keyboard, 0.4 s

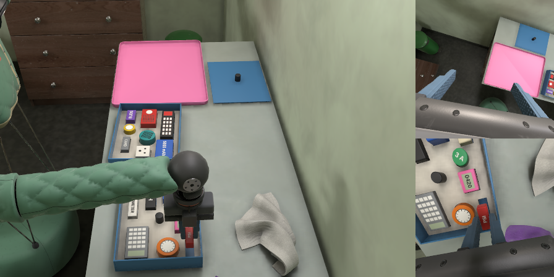R -30 883 689, 0 100 1, 100 0 7, 19. L -329 487 1802, 43 90 6, 14 0 -99, 110. Base. Camera 966, 1 65 76, 100 -2 0

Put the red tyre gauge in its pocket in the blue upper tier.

R> a1 r1 w3 x19
